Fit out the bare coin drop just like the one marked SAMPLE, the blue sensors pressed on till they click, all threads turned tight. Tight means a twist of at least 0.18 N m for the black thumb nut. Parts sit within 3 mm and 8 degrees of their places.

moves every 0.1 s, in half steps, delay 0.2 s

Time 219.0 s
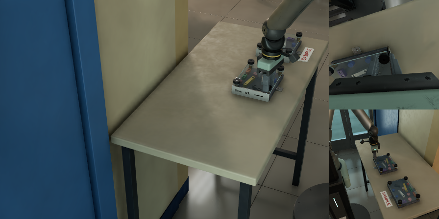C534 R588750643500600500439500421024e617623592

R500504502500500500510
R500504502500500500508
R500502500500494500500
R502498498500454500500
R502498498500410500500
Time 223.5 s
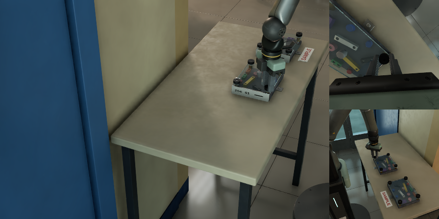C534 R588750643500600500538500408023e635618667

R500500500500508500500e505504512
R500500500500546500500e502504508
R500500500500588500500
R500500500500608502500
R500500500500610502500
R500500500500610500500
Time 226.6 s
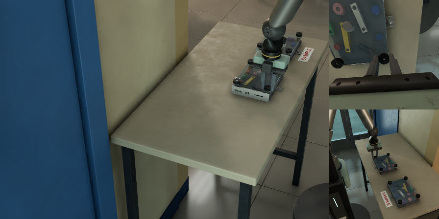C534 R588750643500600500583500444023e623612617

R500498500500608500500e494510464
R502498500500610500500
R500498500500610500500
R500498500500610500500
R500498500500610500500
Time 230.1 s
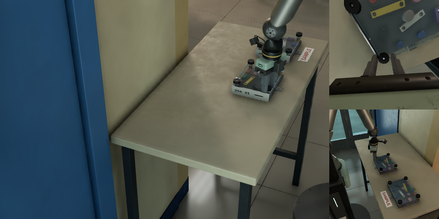C534 R588750643500600500576500566032e625611625

R500500500500390500500
R500500500500388500500
R500500500500390500500
R500500500500390500500
R500500500500388500500
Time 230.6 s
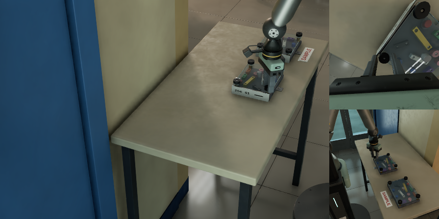C534 R588750643500600500467500594032e628610634

R500500500500414500500
R500500500500462500500
hold
hold
R500500500500502500468
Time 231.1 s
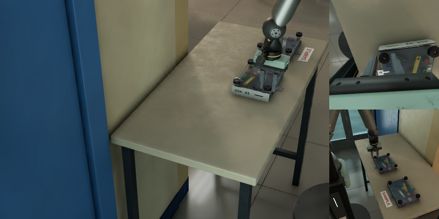C534 R588750643500600500413500550032e629611641

hold
R502500500500500500500
hold
R502500500500508500500
R502500500500548500500
R502500500500588500500e495498480
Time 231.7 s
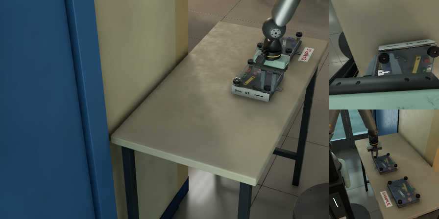C534 R588750643500600500413500550025e629611641

R502500500500606500500
R502500500500610500500
R502500500500610500500
R502500500500610500500
R502500500500610500500
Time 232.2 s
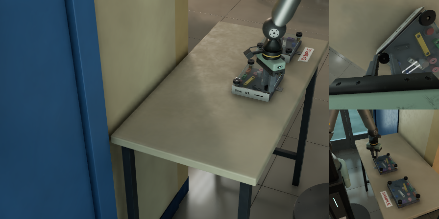C534 R588750643500600500473500596025e628610635

R502500500500610500500
R502500500500610500500
R502500500500610500500
R502500500500610500500
R502500500500612500500
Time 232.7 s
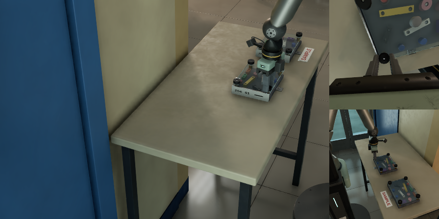C534 R588750643500600500563500578025e625611626

R502500500500610500500e494506472
R502500500498610500500
R502500502498610500500
R502500502500610500500
R502500500500610500500
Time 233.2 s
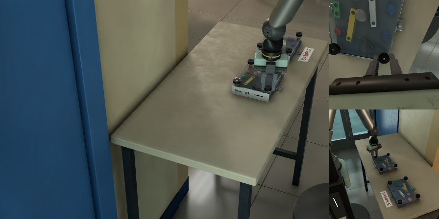C534 R588750643500600500598500483025e623612617

R502498500500610498500
R502498500500610498500
R502498500500610500500
R502498500500610500500
R502498500500606498500
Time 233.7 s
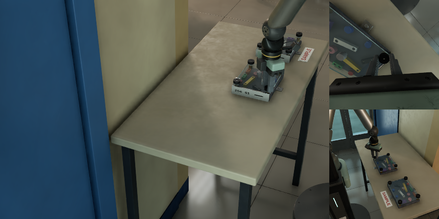C534 R588750643500600500523500403025e621616605

R502498500500586498500
R502498500500564500500
R502498500500542500500
R500500502500526500500
R500500502
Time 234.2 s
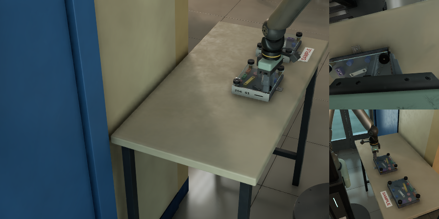C534 R588750643500600500441500420025e618621595

R500500502502504500500
hold
hold
R500500502500516500500
R500500502500530500500
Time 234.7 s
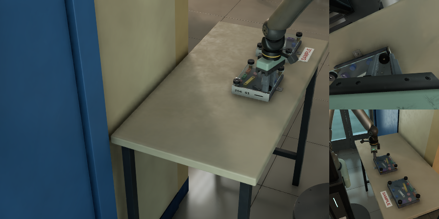C534 R588750643500600500432500427024e618622593

R502500500500528500500
R502500500500518500500
hold
hold
R500500502500510498500
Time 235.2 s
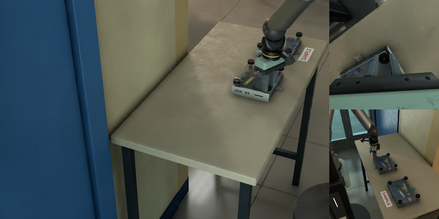C534 R588750643499600500419499441023e617623591

R502500502500518498500
R502500502500514500500
R502500502500510500500
Re497508488
hold
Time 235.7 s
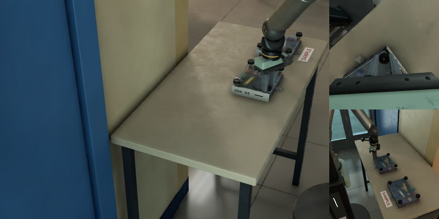C534 R588750643500600499415500448023e617624590

R502500502502504500500
hold
hold
R502500502500502500510
R502500502500502500509
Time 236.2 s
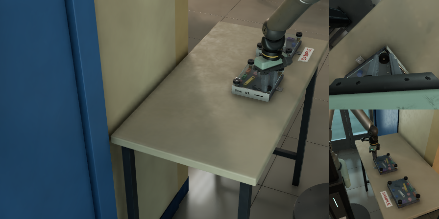C534 R588750643500600500414500450023e617625589

R500496500
R500480498e513500481
R500460500500494500527e522500465
R500440498500466500500e534492464
R498428500500436500500e551470487
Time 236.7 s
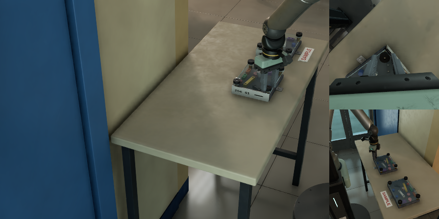C534 R588748644500600500413500450033e618625587

R500426500500418500500e561450518
R500430500500410498500e566442534
R500440500502416498500
R500450500500430500500
R500462500500450500500
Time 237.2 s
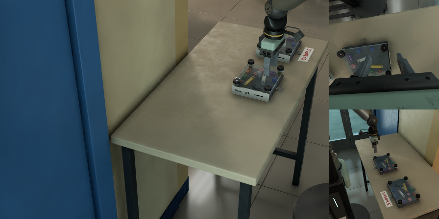C534 R588729643500600500457500410060e633615587

R500476502500468500500
R500488500500484500500
hold
hold
hold
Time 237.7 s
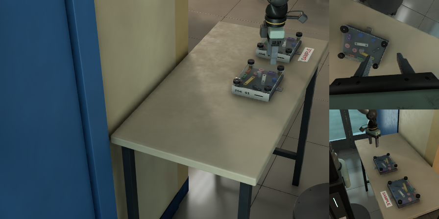C534 R588720643500600500499500400060e642608594

hold
hold
hold
hold
hold
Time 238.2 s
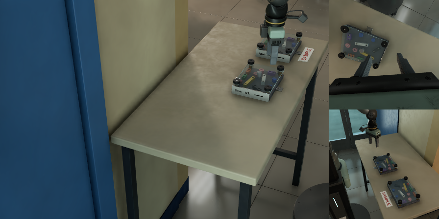C534 R588720643500600500499500400060e642608593

hold
hold
hold
hold
hold
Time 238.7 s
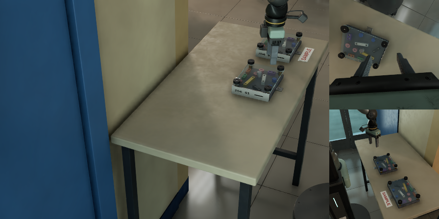C534 R588720643500600500499500400060e642608593

done
